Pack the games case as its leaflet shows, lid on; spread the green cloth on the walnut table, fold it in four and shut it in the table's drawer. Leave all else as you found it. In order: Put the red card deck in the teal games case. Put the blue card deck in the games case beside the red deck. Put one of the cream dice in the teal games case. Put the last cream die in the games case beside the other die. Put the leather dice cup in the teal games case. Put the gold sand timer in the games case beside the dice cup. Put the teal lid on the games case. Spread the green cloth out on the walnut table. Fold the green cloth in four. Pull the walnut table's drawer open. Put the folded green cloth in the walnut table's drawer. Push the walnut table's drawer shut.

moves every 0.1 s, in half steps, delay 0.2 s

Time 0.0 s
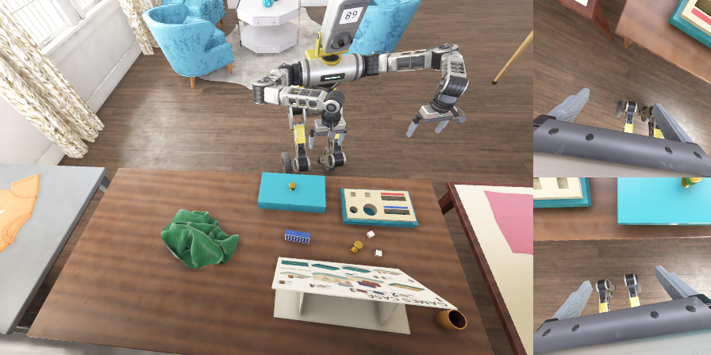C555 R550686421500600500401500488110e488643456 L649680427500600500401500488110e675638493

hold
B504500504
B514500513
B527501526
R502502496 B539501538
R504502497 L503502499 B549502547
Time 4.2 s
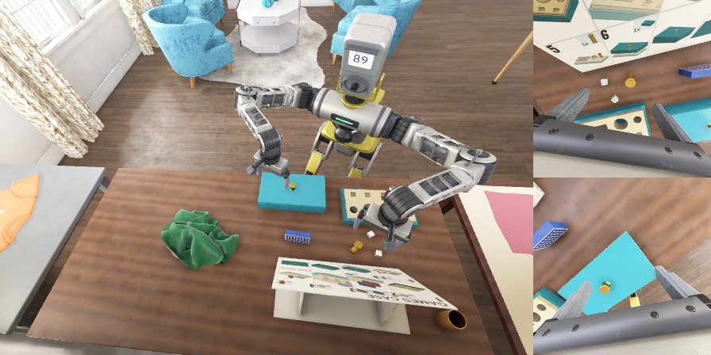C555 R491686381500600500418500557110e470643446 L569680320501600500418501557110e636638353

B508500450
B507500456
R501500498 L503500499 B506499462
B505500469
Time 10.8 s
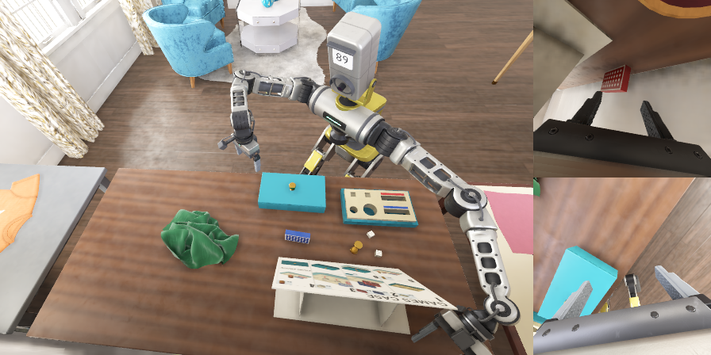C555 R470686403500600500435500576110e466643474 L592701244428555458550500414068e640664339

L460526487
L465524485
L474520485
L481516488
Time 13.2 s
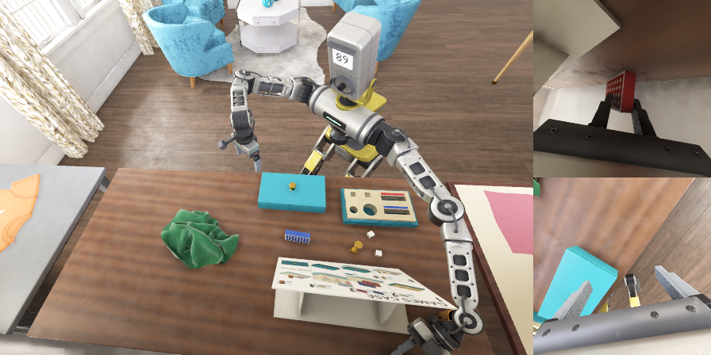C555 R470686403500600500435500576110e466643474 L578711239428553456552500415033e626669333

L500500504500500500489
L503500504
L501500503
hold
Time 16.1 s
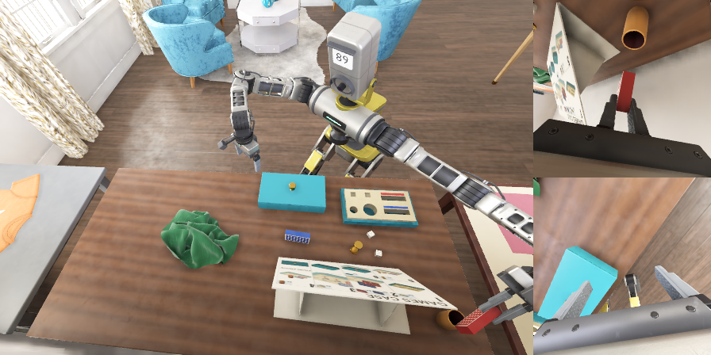C555 R470686403500600500435500576110e466643474 L625673268431563464546500411019e657672351

L473490589504530497500
L451494581501534503500
L431500575502540505500
L416504570503544508500
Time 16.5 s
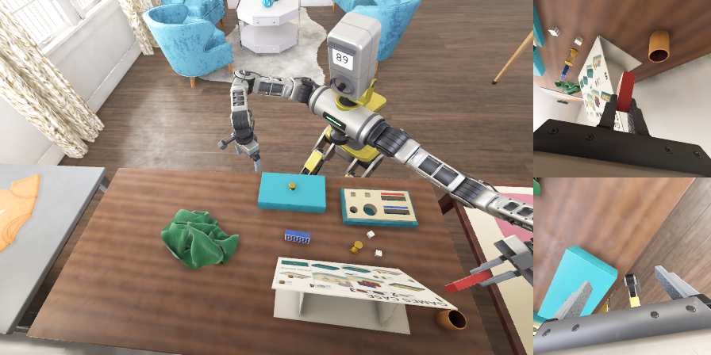C555 R470686403500600500435500576110e466643474 L625669288428566478529500404019e660679355

L405506565502544510500
L402508563502544510500
L401508565502544510500
L403508565502544510500
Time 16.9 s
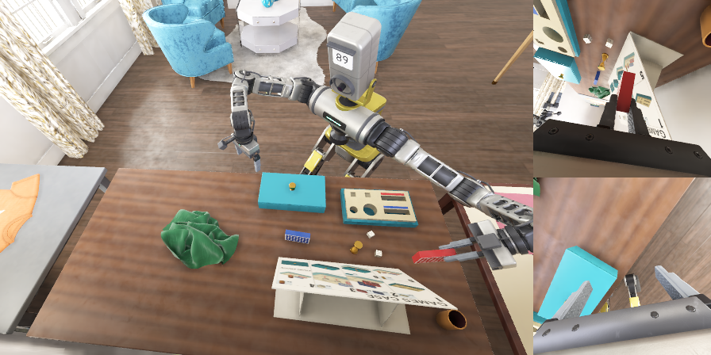C555 R470686403500600500435500576110e466643474 L609670303422563501500501400019e662682357

L407510565502544510500
L411512567502540510500
L413514571503536508500e487486482
L416518574502534505500e485488481
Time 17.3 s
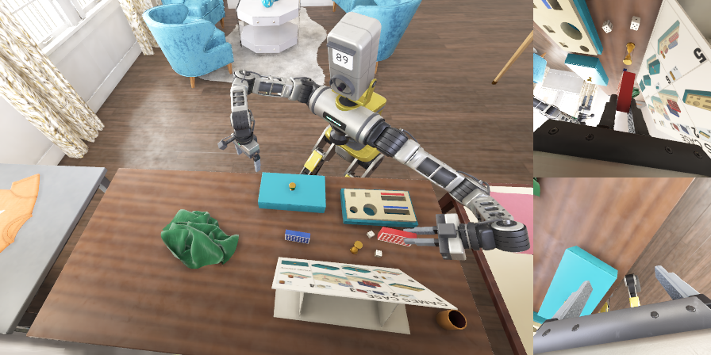C555 R470686403500600500435500576110e466643474 L589672317423558527468501405019e661679356

L420520576502532505500
L423524578503530504500
L426526582504528502500
L426526582504528502500
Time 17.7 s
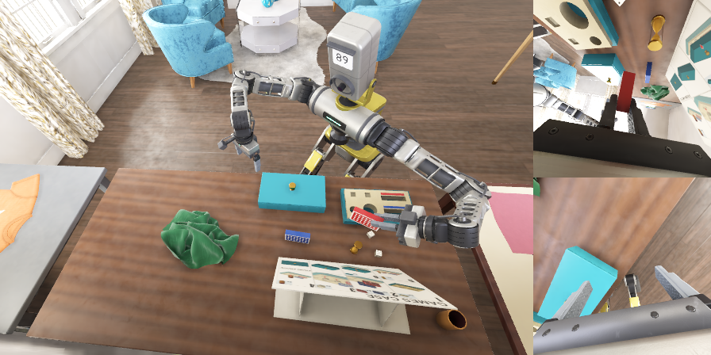C555 R470686403500600500435500576110e466643474 L571676333430555546445499416019e658676352

L428526578504526502500
L436524571504524502500
L445520562504520502500
L460516545502514501500
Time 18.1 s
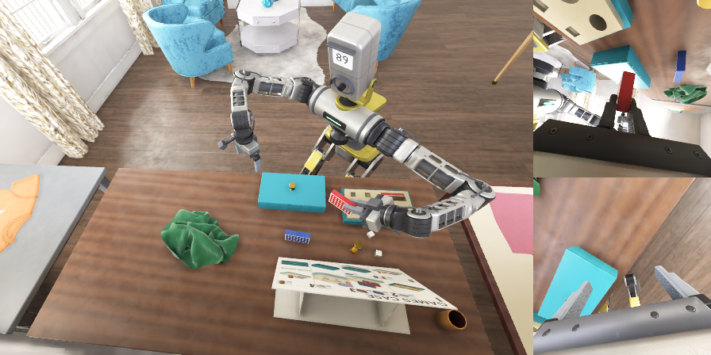C555 R470686403500600500435500576110e466643474 L556681350440554560429500429019e653669347

L476510526502508501500
L489504513
L496502504
hold
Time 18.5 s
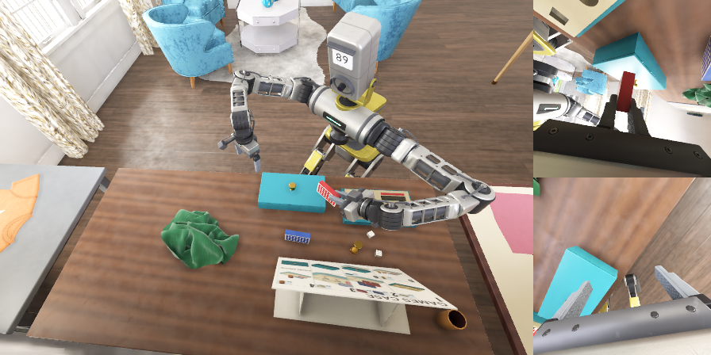C555 R470686403500600500435500576110e466643474 L548684360447553566422500438019e646663343

hold
hold
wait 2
B500500502
B500500510
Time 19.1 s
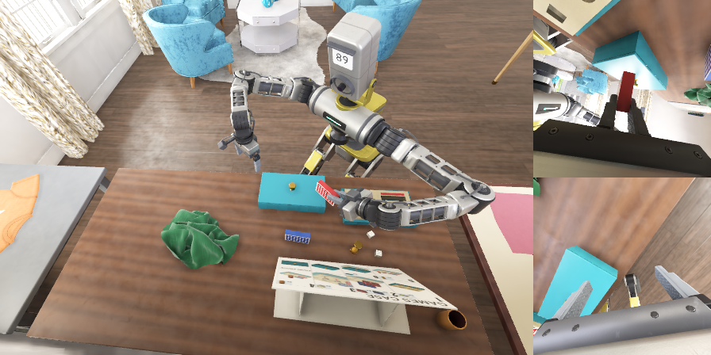C555 R470686403500600500435500576110e466643474 L547685361447552567422500438019e646663342

B500500521
R501500498 B500500532
L503498499 B500500541
B500500550
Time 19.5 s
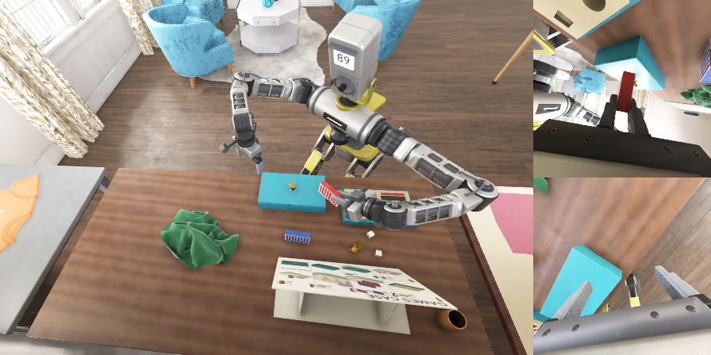C555 R472686398500600500432500573110e465643470 L551685360444553564424500434019e649663344

R503500499 B500500559
B500500566
B500500571
B500500575
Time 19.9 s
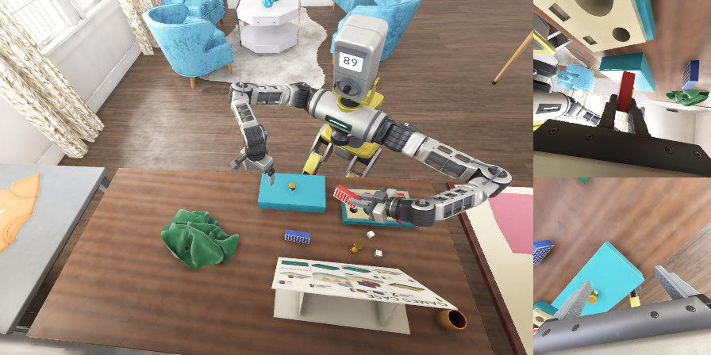C555 R483686381500600500421500561110e465643453 L567684356435552554436500423019e665663356

L502500501 B500500577
B500500578
L500500500 B500500578
B500500576
